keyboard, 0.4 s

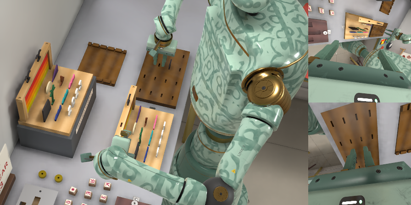R 155 1523 1357, 0 100 0, -97 0 22, 22. L 22 1324 810, 15 76 63, 19 -64 74, 110. Base. Camera 1628, 7 80 60, 100 -9 0

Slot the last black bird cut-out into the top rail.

R> d45 f47 w57
